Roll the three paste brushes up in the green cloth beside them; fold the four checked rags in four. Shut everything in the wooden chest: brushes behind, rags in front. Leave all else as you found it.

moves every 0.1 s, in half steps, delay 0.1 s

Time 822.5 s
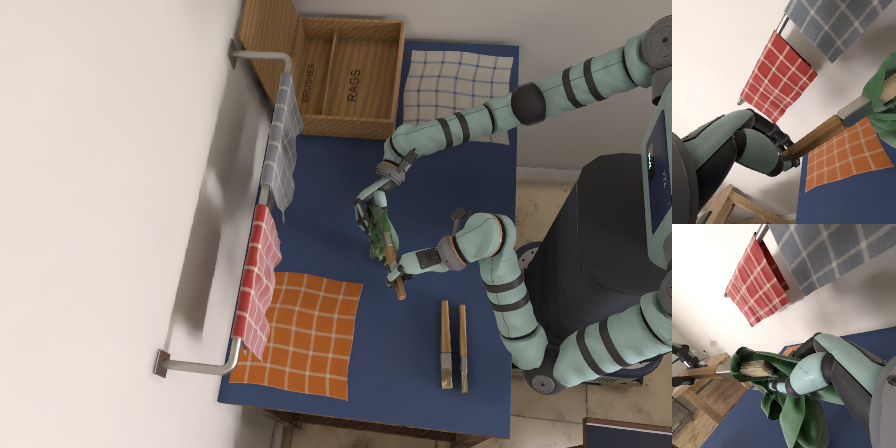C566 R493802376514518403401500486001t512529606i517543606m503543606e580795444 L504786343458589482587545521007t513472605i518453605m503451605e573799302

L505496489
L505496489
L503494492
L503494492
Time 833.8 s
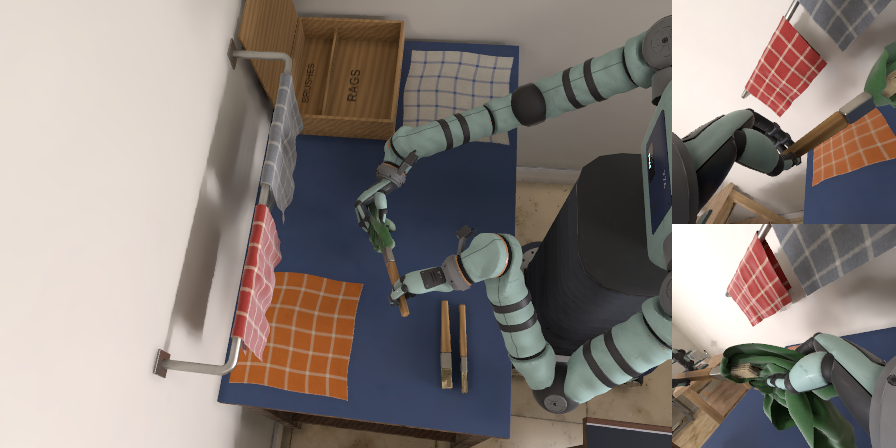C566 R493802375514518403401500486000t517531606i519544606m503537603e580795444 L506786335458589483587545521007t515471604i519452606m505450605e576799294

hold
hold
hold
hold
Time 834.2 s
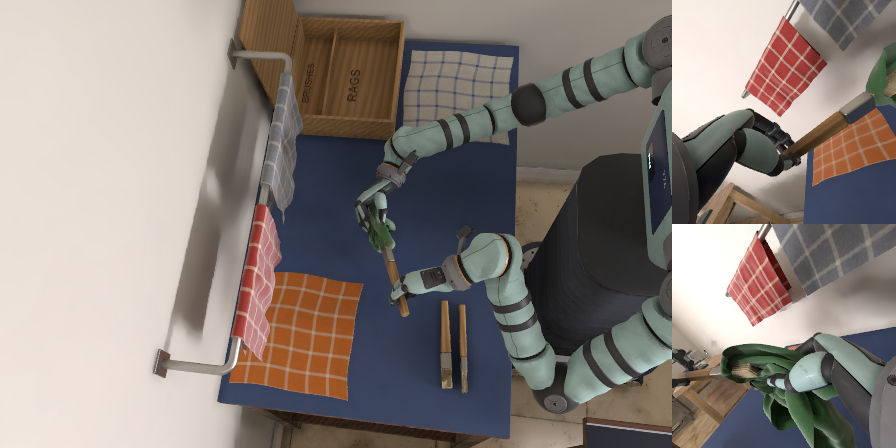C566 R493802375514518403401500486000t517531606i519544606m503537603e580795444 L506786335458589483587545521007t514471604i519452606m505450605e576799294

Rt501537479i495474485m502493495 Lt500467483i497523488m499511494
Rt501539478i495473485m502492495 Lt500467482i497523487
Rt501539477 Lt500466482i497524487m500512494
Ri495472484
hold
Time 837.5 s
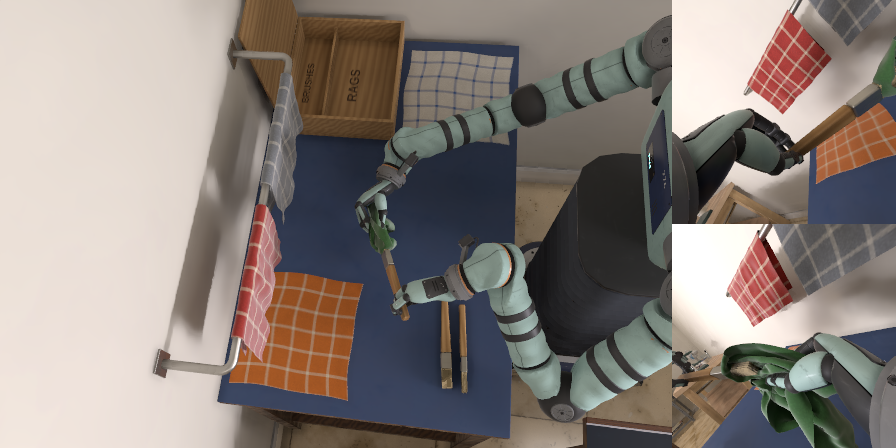C566 R493802375514518403401500486000t518531606i519545606m504535603e580795444 L506786330458589483587545521007t518472605i518453605m503451605e578799290

L504492485
L504492485
L504492485
hold
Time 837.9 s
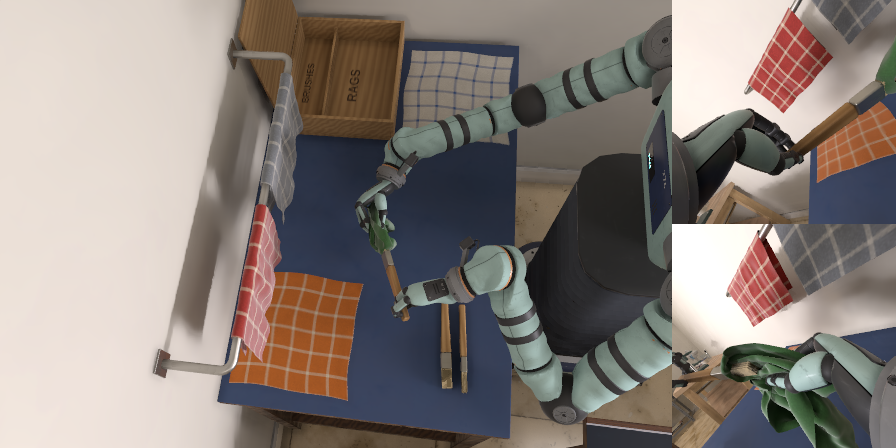C566 R493802375514518403401500486000t518531606i519545606m504535603e580795444 L507786329458589483587545521007t519472605i518453605m503451605e579799289

L502492488
hold
hold
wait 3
Rt500537479i495473485 L504492498t499467482i498522488m501510495
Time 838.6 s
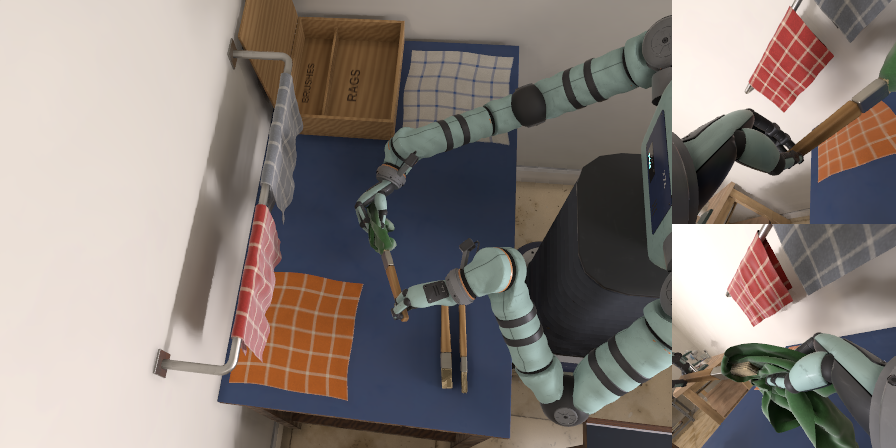C566 R493802375514518403401500486000t518531606i519545606m504535602e580795444 L507786328458589483587545521007t519472605i518453605m503451605e579799289

Rt499534482i496475487m501495497 L502492504t498469485i498520490m501509496
Rt499532484i496476488m501496498 L501494506t498471487i498518491m500508496
Rt499531485i496477489m501497498 L501494510t498473488i499517492
Rt499530486i496478489 L502494512t498474489m500507497
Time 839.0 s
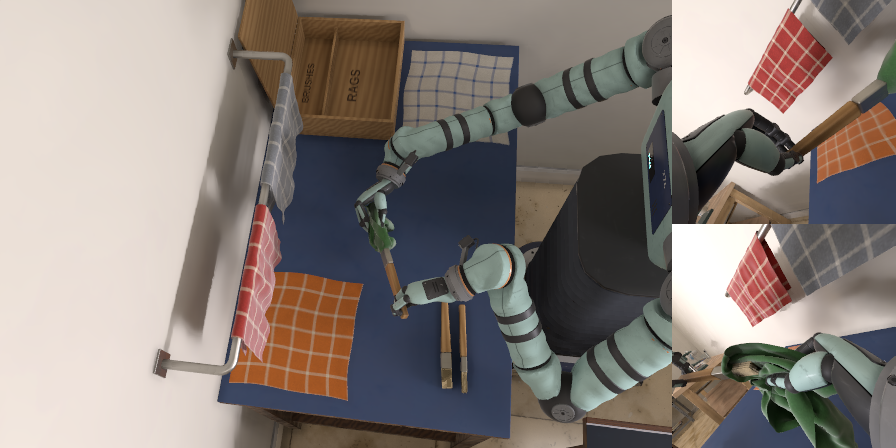C566 R493802376514518403401500486000t518531606i519545606m503534603e580795444 L506786331458589483587545521008t518472605i517453605m503451605e578799291

Rt499529486m501497498 L500494512t498475489i499516493e491496507
Rt499529487i496479490 L500496512
Rt498528487 L501496510m500506497
Ri496479490 Lt500476490
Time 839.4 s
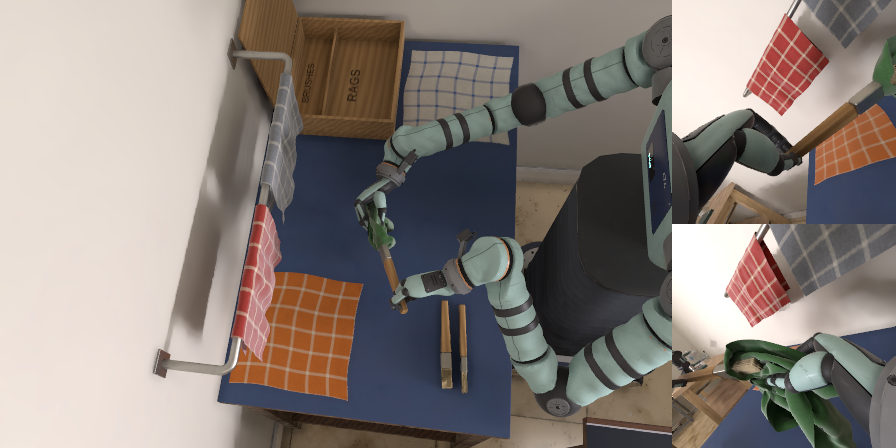C566 R493802376514518403401500486000t518531606i519545606m503535603e580795444 L506786333458589482587545521008t516472605i514452605m504451605e577799293

Rt498527488m501497499
Li503516493
hold
Rm501497498 Lt500477490i502515493
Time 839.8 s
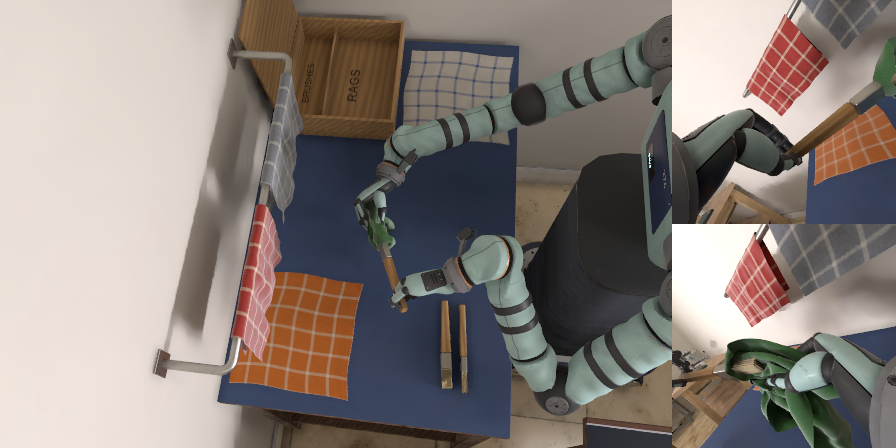C566 R493802376514518403401500486000t517531606i519545606m503535603e580795444 L506786333458589482587545521008t517472605i518453606m503451605e577799293

L502496502
Li497514494
hold
hold
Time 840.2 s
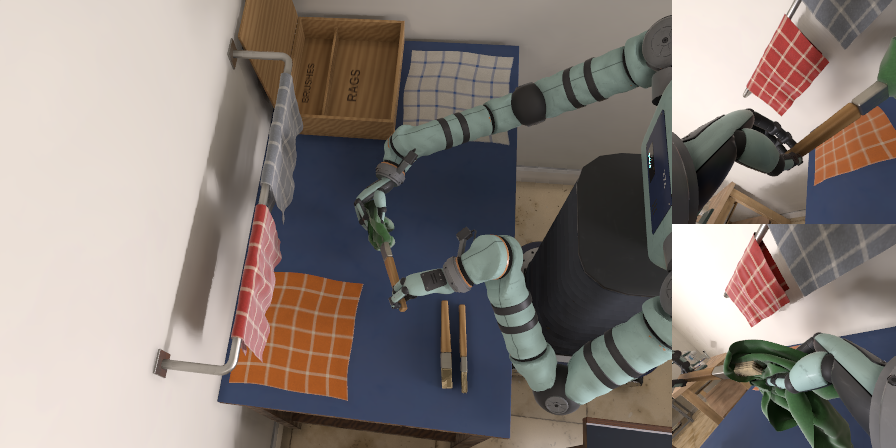C566 R493802377514518403401500486000t517531606i519545606m504535603e580795444 L506786334458589482587545521008t516472605i519453605m503451605e576799294

Lt501477491
hold
hold
hold
hold
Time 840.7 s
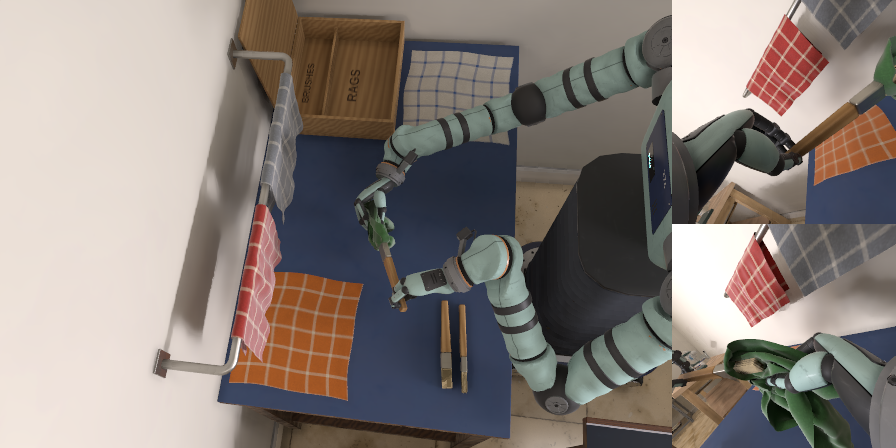C566 R493802376514518403401500486000t517531606i519545606m504535603e580795444 L506786334458589482587545521008t517472605i518452606m503451605e576799294

hold
hold
Lt502477490
hold
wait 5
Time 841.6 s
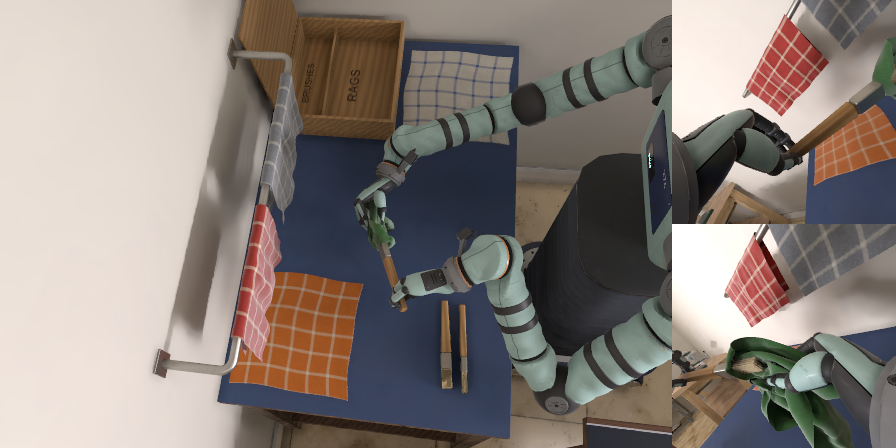C566 R493802376514518403401500486000t517531606i519545606m504535603e580795444 L506786334458589482587545521008t517472605i518452606m503451605e576799294

hold
Lt503477490i498516493
hold
hold
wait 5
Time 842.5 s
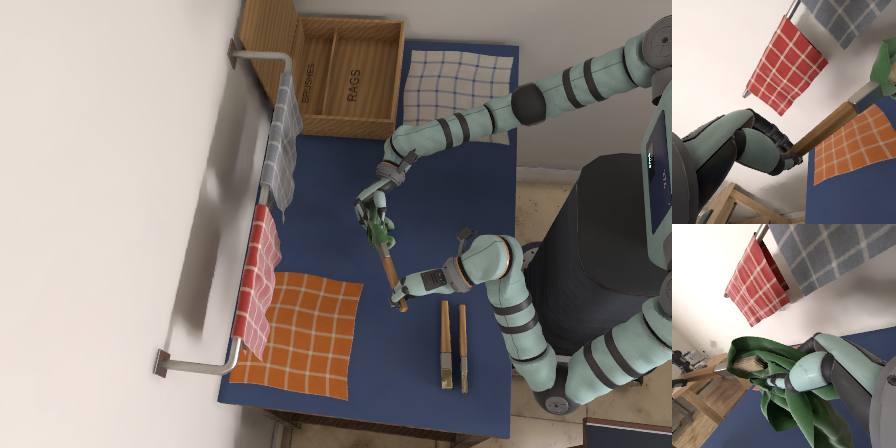C566 R493802376514518402401500486000t517531606i519545606m504535603e580795444 L506786334458589482587545521008t517472605i516452606m503451605e576799294

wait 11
R503496510 L503498506
R504498518 L504500512500500502500
R503500526502500500500 L507502521
R503500536 L508506531502502502500
R501498542502500502500 L507508537502502504500
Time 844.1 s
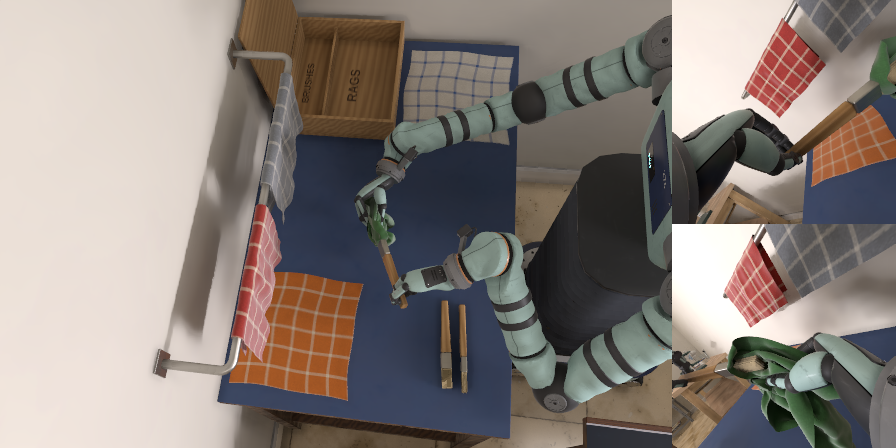C566 R493802380514519403401500486000t517531606i519545606m504535603e581796447 L506787337457589483587545521008t517472605i516452606m503451605e576800296

R504498544504500501500 L507510539502502504500
R504500544 L509510541502502502500e494502519
R504500544504500499500 L509510541502502502500
R502500544504500501500 L509510539502502504500
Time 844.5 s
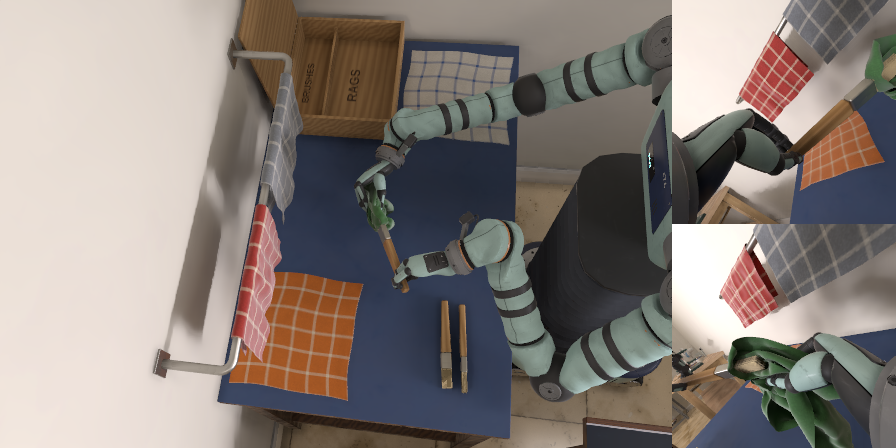C566 R493803389513521403401500486000t517531606i519545606m504535603e582796452 L507790346456588485586547520007t518471604i516452606m503451604e576801301

R501500542 L509510539502504504500
R503500538504500499500 L507512535
R504502530 L506516529502502502500t501478491m500505498
R502506518504500501500 L504520518502504504500
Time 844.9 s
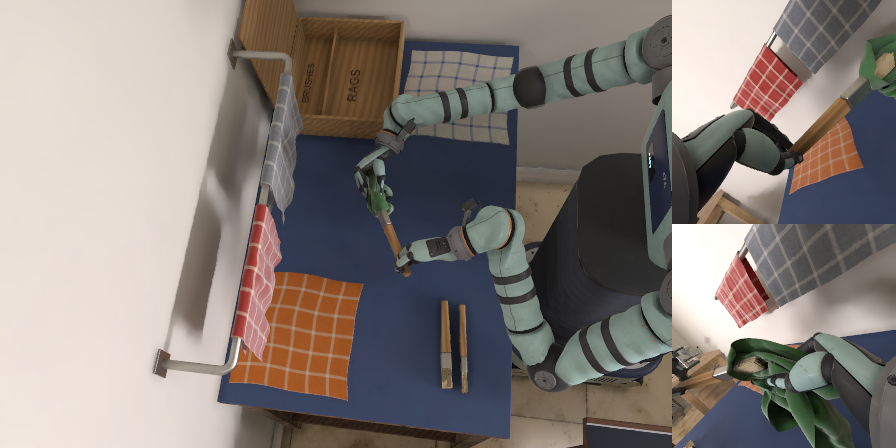C566 R493804398513524404401500487000t517531606i519545606m504535603e583795456 L508793355454588487586548519007t519471604i516452606m503452604e576803305

R501510506504500501500 L502524504502504504500
R501510496504498501500 L501528494502504504500e504494467
R503512492506500501500 L501530490502504504500e505492461
R503514490506500501500 L500532488502504504500
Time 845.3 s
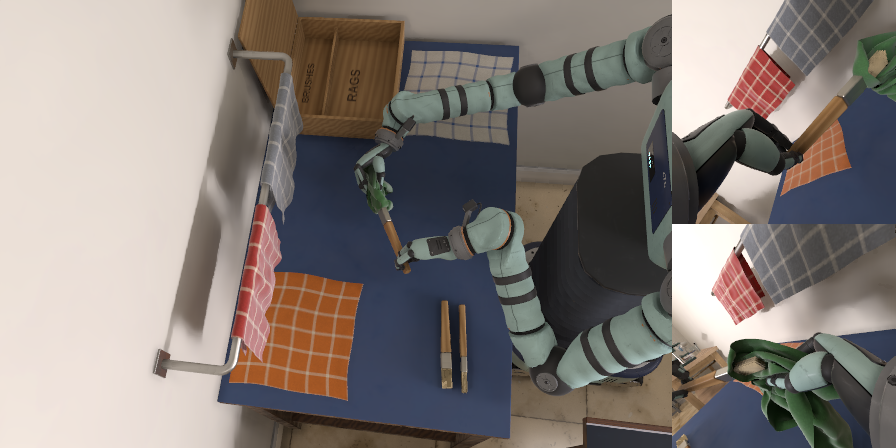C566 R493807399513527405401500486000t517531606i519545606m504535603e583795456 L508799356451586490585550517007t519471604i515452606m503452604e577802299

R503514490504500501500 L501530490502504504500
R503514492504500499500 L501530490502504504500
R503514492506500499500 L501530490502504504500
R503512490506500501500 L498530488502504504500
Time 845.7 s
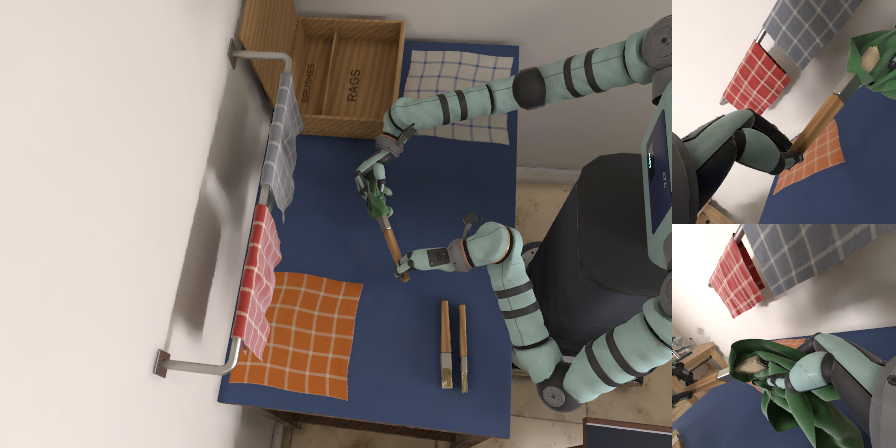C566 R493812396513531406401500486000t517531606i519545606m504535603e582795454 L508808353448585494584553515006t519471604i515452606m503453604e580801293

R503512490504500501500 L498530488502504504500
R503514492504500501500 L501528492502504504500t499479492m500503499e503492479
R503514492504500501500 L501528492e502492482
R505512493504500499500 L501526494502502502500
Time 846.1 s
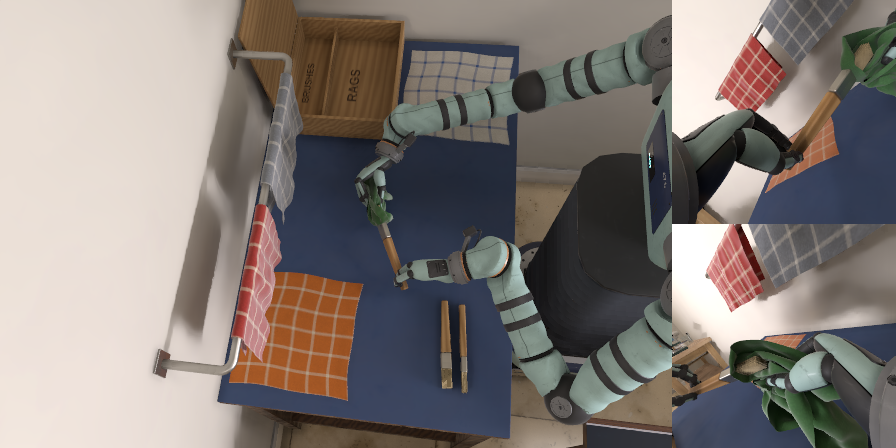C566 R493815394513534407401500486000t517531606i519545606m504535603e582796452 L507814351445584497583555513006t519471604i515451606m503453604e582800288

R507510493504500499500 L503522494
R507512493504500501500 L503522494502500500500
R507512493504500501500 L503522496502500500500t498479491i501518492
R507512493 L503522496
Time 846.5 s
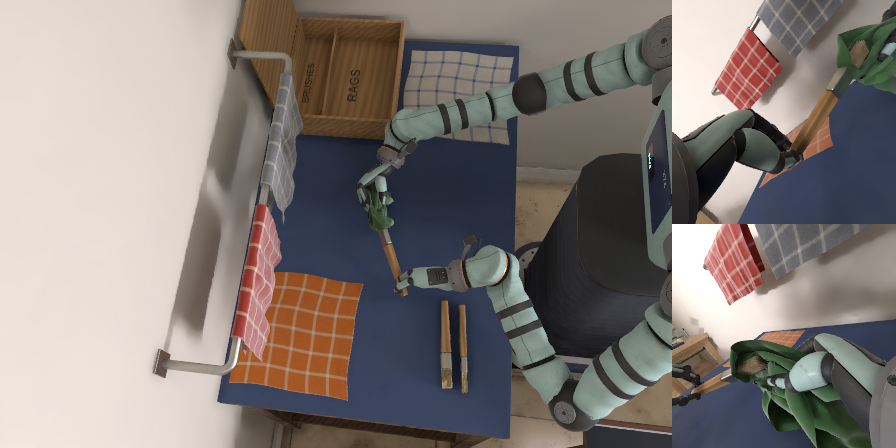C566 R494819393513537408401500486000t517531606i519545606m504535603e583797451 L507820350445584498583555513006t519471604i515451606m503453604e584801286

R507512493504500499500 L501522494502500502500
R507512493 L501522494t496478491i496514494
R507512493502500502500 L503522496
R507512493504500501500 L503522496502502500500e499496494
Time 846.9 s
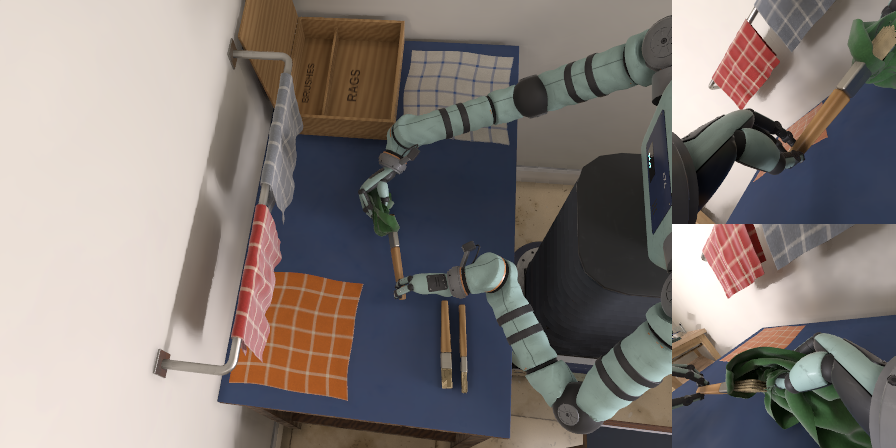C566 R495823391513539409401500486000t517531606i519545606m504535603e583798450 L507826349444583499582555514007t520472605i521452606m503452605e586802285

R507512493 L503522494502502502500e499496492
R507510495502500500500 L503520494i497516493e502500498
R507510495504500501500 L501518496
R506506497 L502512498502500500500
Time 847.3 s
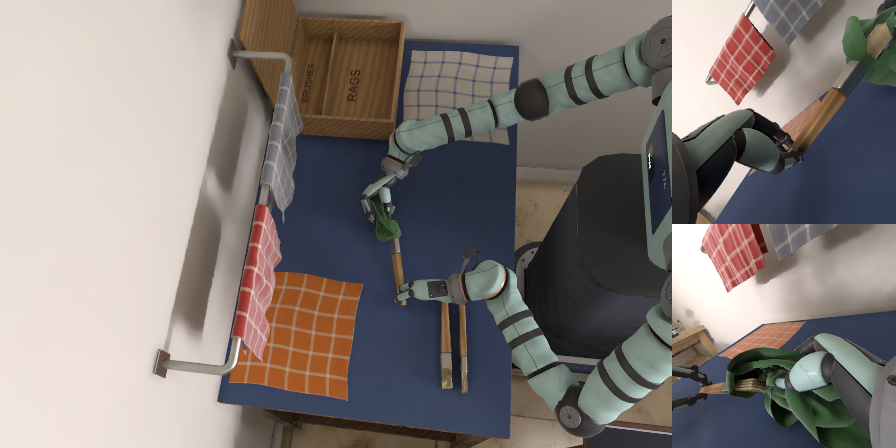C566 R496826389513542410401500486000t517531606i519545606m504535603e584799449 L507832347444583501582556514007t517471605i516451606m502451605e586801284

R504502499 L504506499i501517492
R504500499 L502502500
hold
Li494513495m501505498
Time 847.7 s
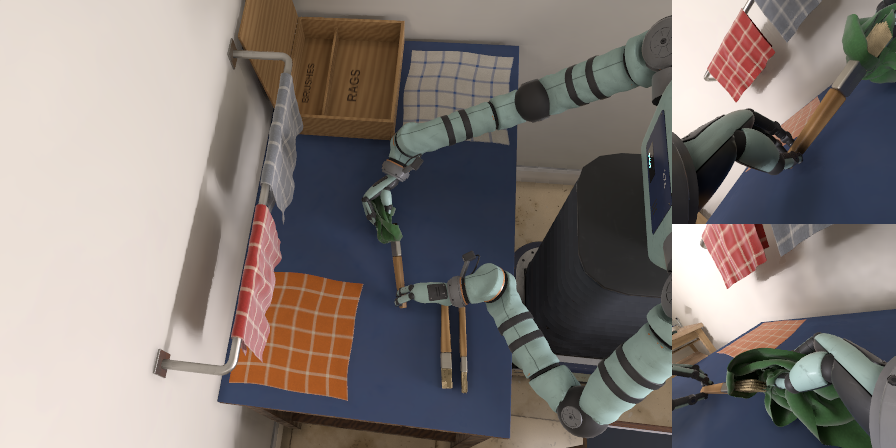C566 R496828389513542410401500486000t517531606i519545606m504535603e584799449 L508833347444583502582555515007t518472605i524452605m503452605e587802284

Ri497480491
Lt499478491i493514494
Li495516493m501505497
hold
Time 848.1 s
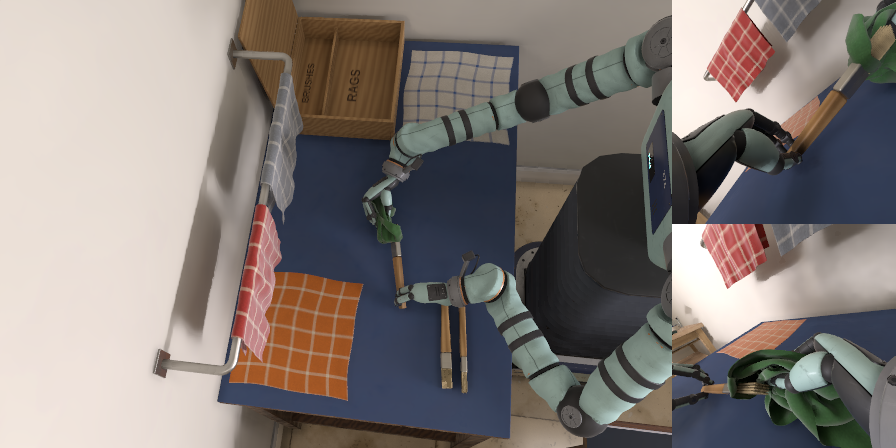C566 R496827389513542410401500486000t517531606i519545606m504535603e584799449 L508833347444583502582555515008t517471605i520451606m503451605e587802284

hold
Lt503479491i501518492
hold
hold
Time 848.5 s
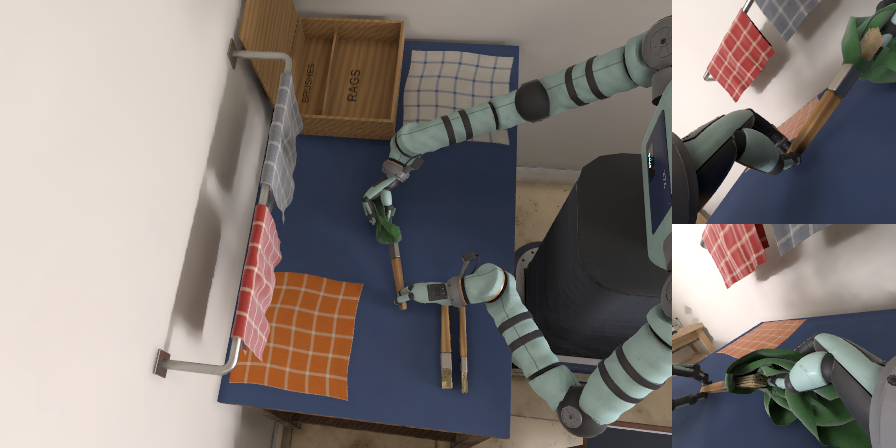C566 R496827389513542410401500486000t517531606i519545606m504535603e584799449 L508833347444583502582555514007t516471604i514452605m504452604e587802284

hold
hold
hold
hold
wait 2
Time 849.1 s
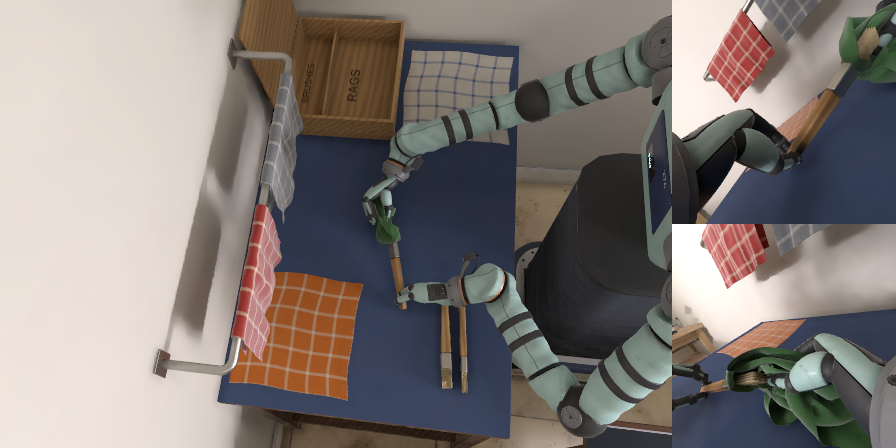C566 R496827389513542410401500486000t517531606i519545606m504535603e584799449 L508833347444583501582555514006t516470604i514453605m504452604e587802284

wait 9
Rt498524490i497481492m500498498
hold
Rt498525489
hold
Rt498526489i497481491
Rm501497499
Ri497480491
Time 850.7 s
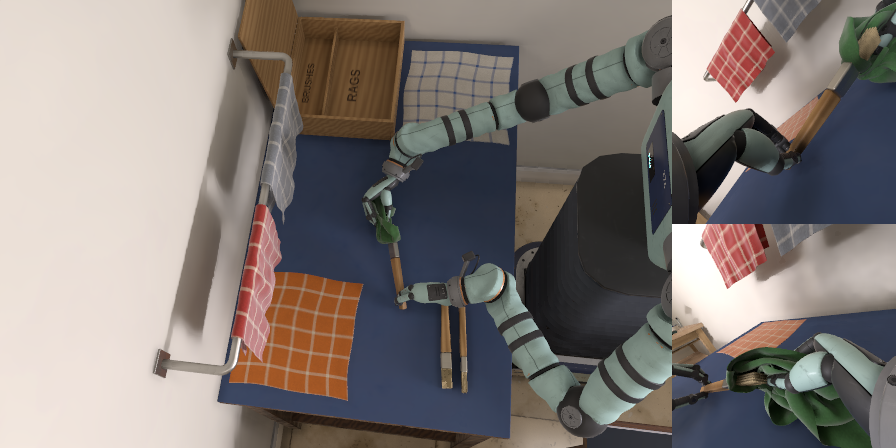C566 R496827389513542410401500486000t517532606i518545606m503535603e584799449 L508833347444583501582555514005t516470604i514453605m504452604e587802284

Rt499526488
hold
hold
hold
hold
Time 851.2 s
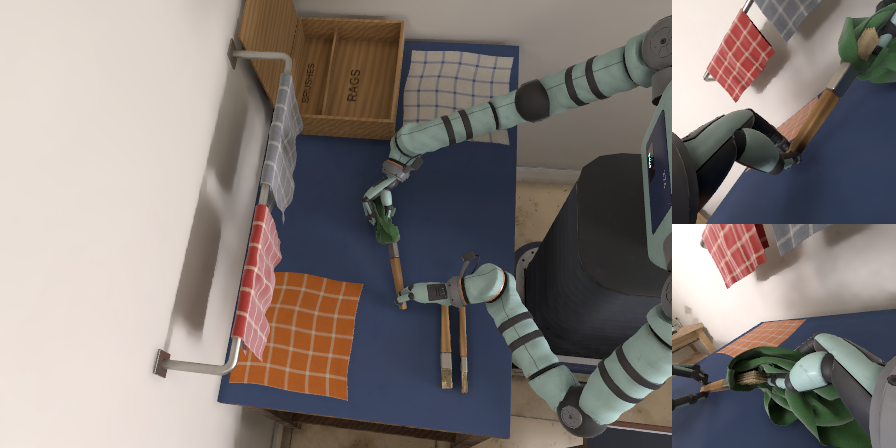C566 R496827389513542410401500486000t517532606i518545606m504536604e584799449 L508833347444583501582555514005t516470604i514453605m504452604e587802284

hold
hold
hold
hold
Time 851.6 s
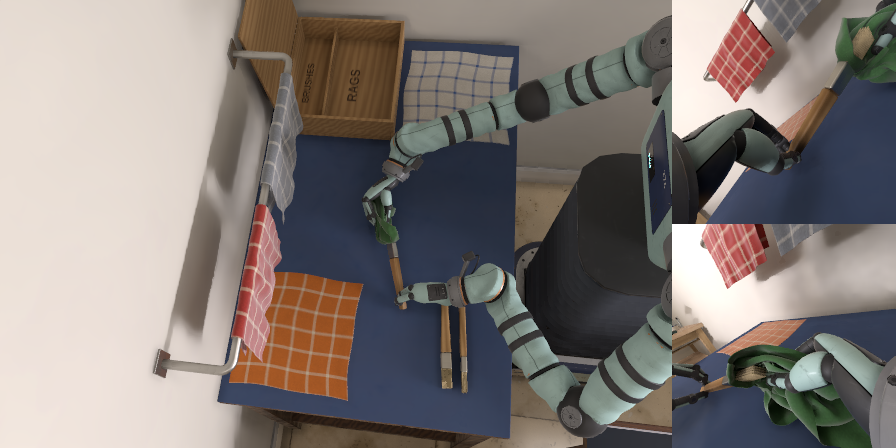C566 R496827389513542410401500486000t517532606i518545606m504536604e584799449 L508833347444583501582555514004t517470604i514454605m504452604e587802284

hold
hold
L502498500502500498500
L502500500503500494500
L500500500504500487500
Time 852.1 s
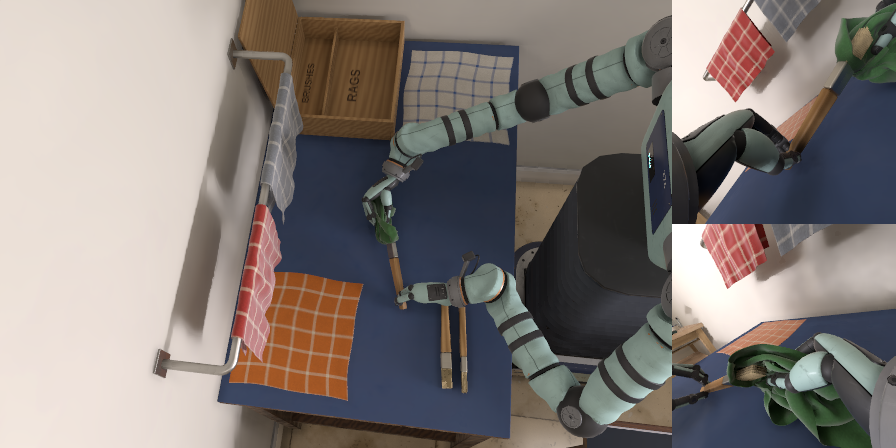C566 R496827389513542410401500486000t517532606i518545606m504536604e584799449 L508833347445584502583554515004t517470604i514454605m504452604e587801284

L500502500506502485500
L500502500504502487500
L500502500503500490500
hold
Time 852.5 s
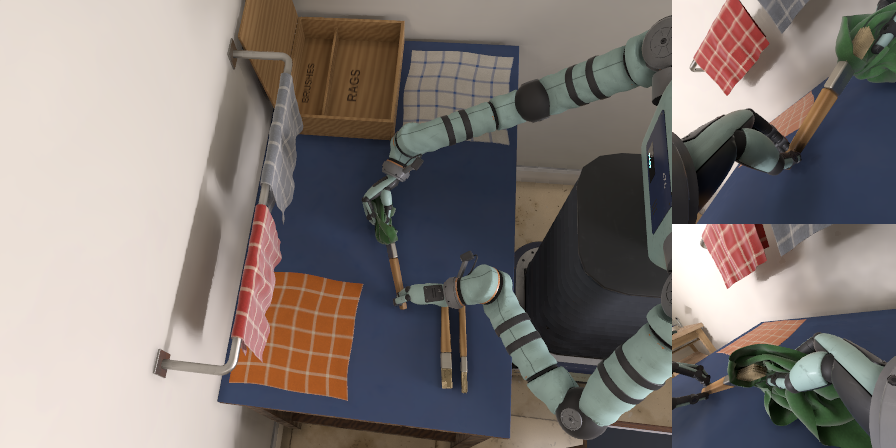C566 R496827389513542410401500486000t517532606i518545606m504536604e584799449 L507834347453588506588546515005t517470604i514453605m504452604e585800283

hold
Lt502483493i503516493m500505498
Lt501493498i502507498m500502499
Lt500501500i499500500m501500500
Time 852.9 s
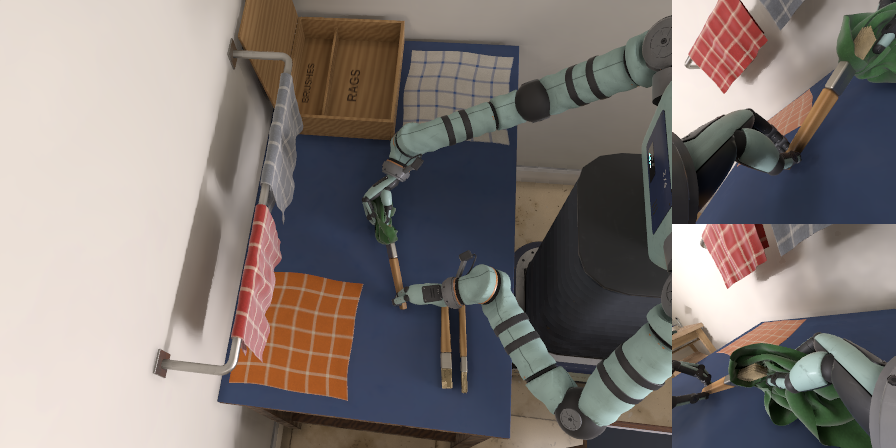C566 R496827389513542410401500486000t517532606i518545606m504536604e584799449 L507834347454589506588544516006t517470604i514452605m504451604e585800283

Li499499500m500499500
Rt498525489i497480491 Lt500501500m500498500
Rt497519493i498484494m500499499 Lt500501500i499499499m500498500
Rt497515495i498487495m499500500 Lt500504500i499497499m500496500
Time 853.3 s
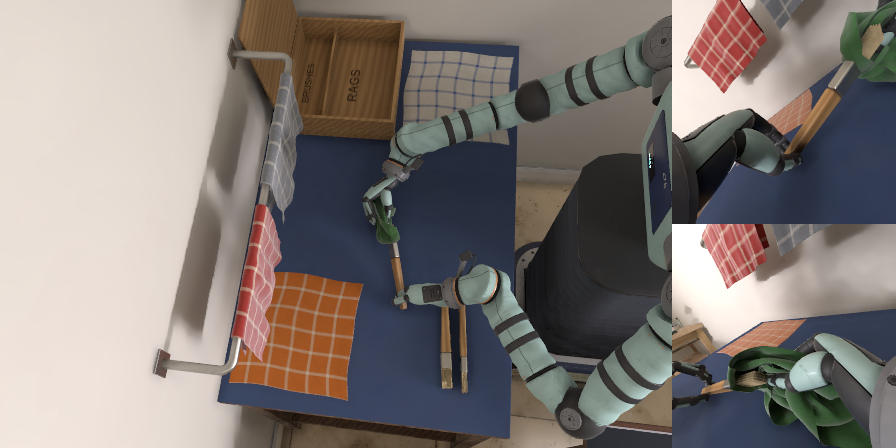C566 R496827389513542410401500486000t517532606i519545606m504536604e584799449 L507835347455589506588544516011t517472604i514449606m504449605e585800283

Lt498511499i500489499m500490500
Lt497516500i501485500m500488501
Rm501500500 Li503486501m500488501
Rt497516495i499486495 L502498500t497511500m500492500
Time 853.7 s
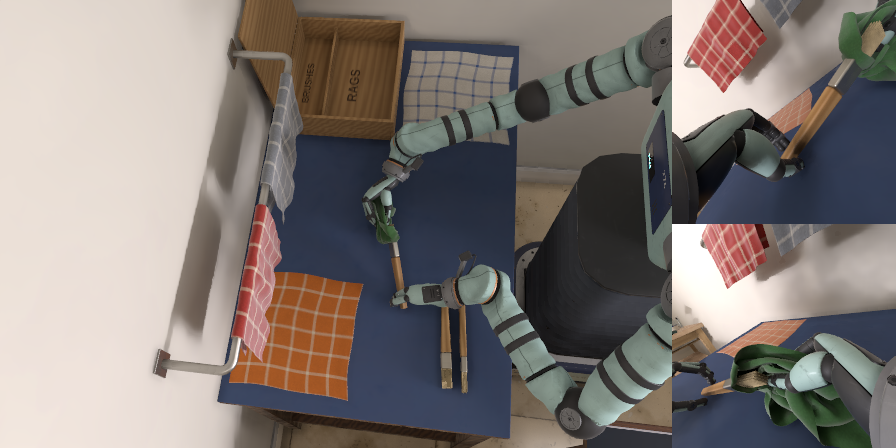C566 R496827389513542410401500486000t517531606i518545606m503536604e584799449 L507834347455589506588544516031t515481604i514438605m503438605e585800283

Rt498517494 Lt497511500i502496500
Rm500499499 Lt496512501i502499500
Rt497518493i496486494m500498499 Lt496512501
Lt496513500
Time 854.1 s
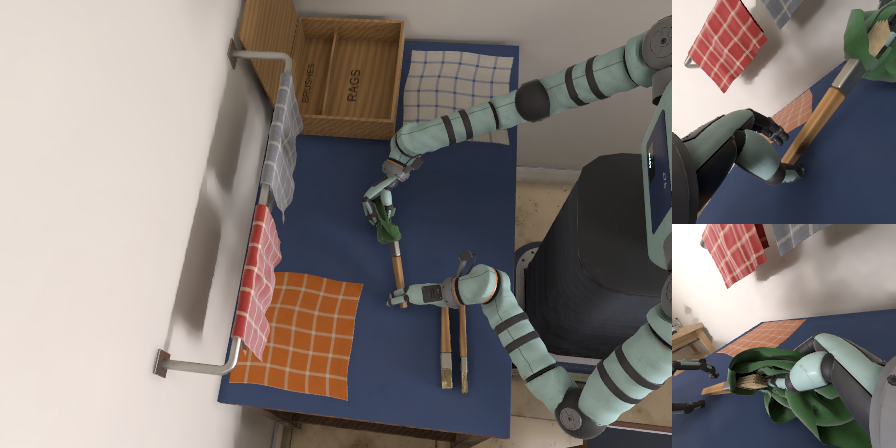C566 R496827389513542410401500486000t517531606i521544606m504537604e584799449 L507834347455589506588544516040t514484604i517432605m504432605e585800283

Rt498519493 Lt496513500
Lt496514500
Rt498518494i497488495 Lt496514500
Rt498517495i497489496m500499500 Lt496515500
Lt496515500
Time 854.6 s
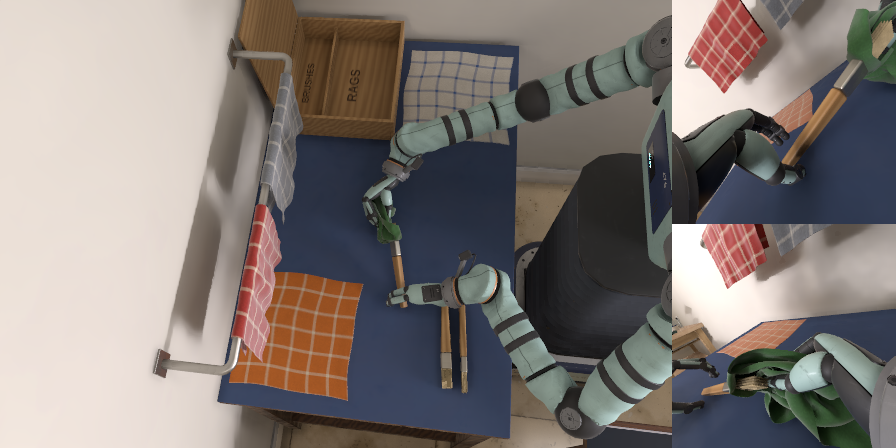C566 R496827389513542410401500486000t516530606i521543606m504536604e584799449 L507834347455589506588544516041t513486604i517432605m504432605e585800283

Lt496516499
Ri496488495 Lt496516499
Lt496516499
Lt497516499
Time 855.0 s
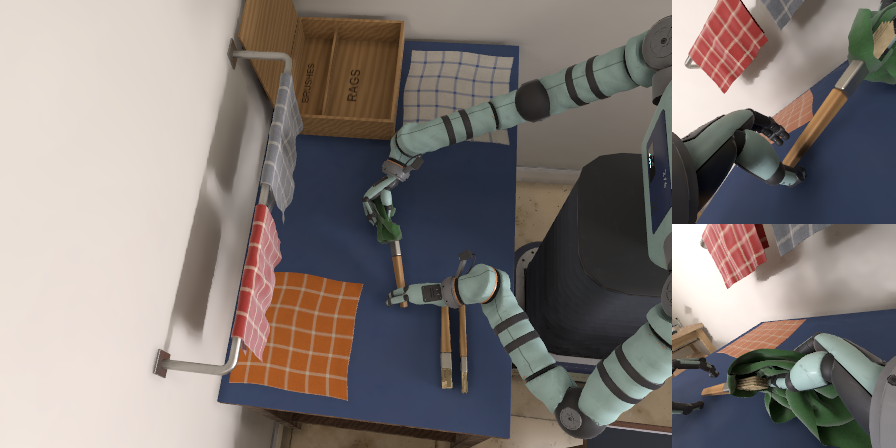C566 R496827389513542410401500486000t516531606i520544606m504537604e584799449 L507834347455589506588544516043t513488604i517432605m504432605e585800283

hold
Lt497516499
hold
Lt497516500
hold
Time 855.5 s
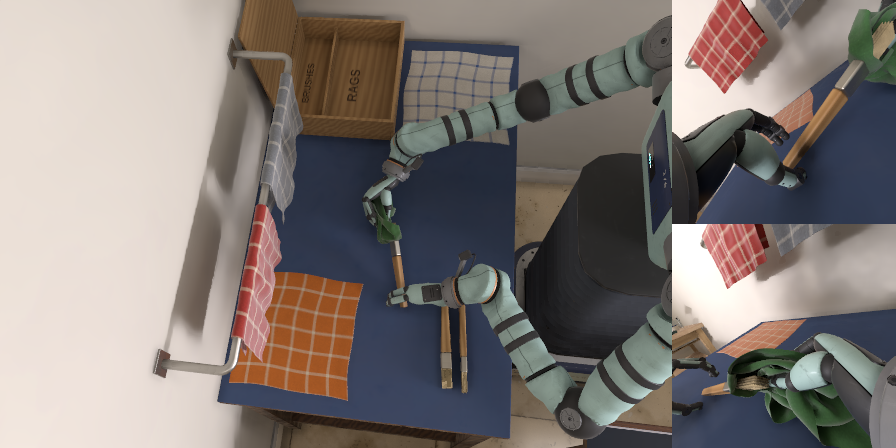C566 R496827389513542410401500486000t516531606i519545606m504537604e584799449 L507834347455589506588544516044t512489604i517432605m504432605e585800283

Lt497515499
hold
hold
Lt498515499
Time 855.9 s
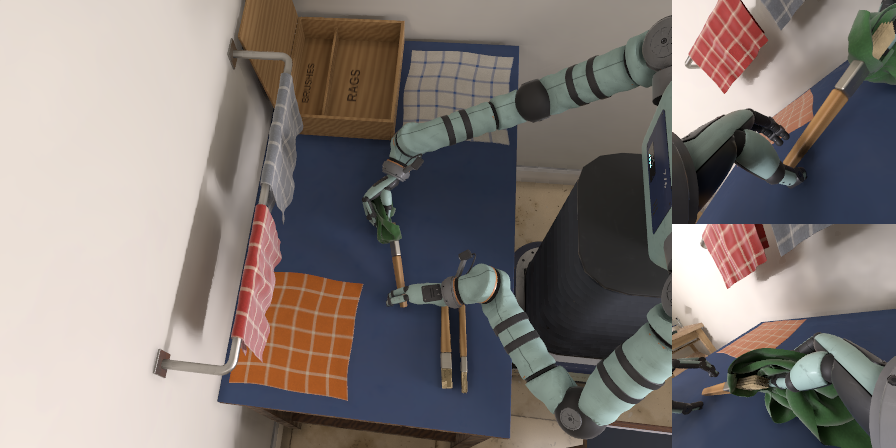C566 R496827389513542410401500486000t516531606i519545606m504537604e584799449 L507834347455589506588544516044t512489604i517432605m503432605e585800283

hold
Lt498514499
R502496500
Lt498513498
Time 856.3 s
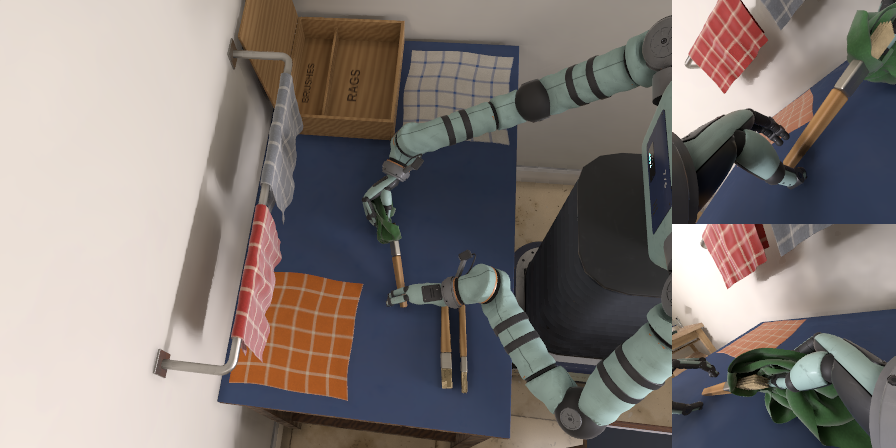C566 R496827389513542410401500486000t516531606i519545606m504537604e584799449 L507834347455589506588544516044t513488604i517432605m504432605e585800283

L504506499
Lt498512499
Lt498511499
Lt499510499
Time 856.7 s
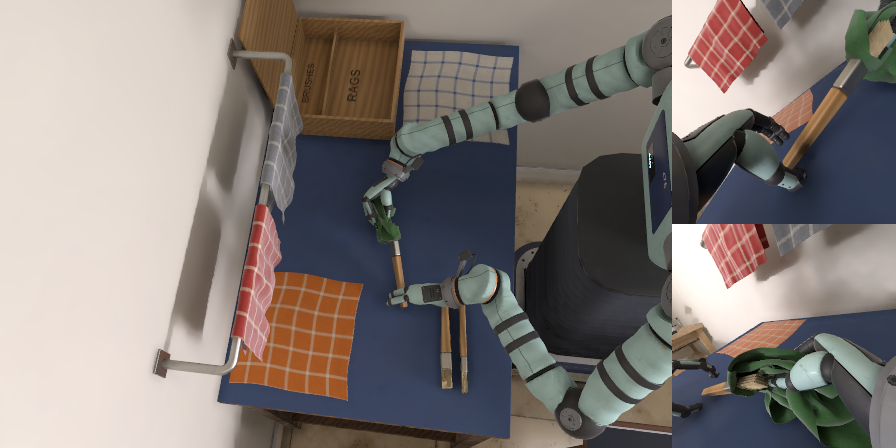C566 R496827389513542410401500486000t516531606i519545606m504537604e584799449 L507834347455589506588544516044t513489603i517432605m504432605e585800283

Lt499509499
hold
hold
hold
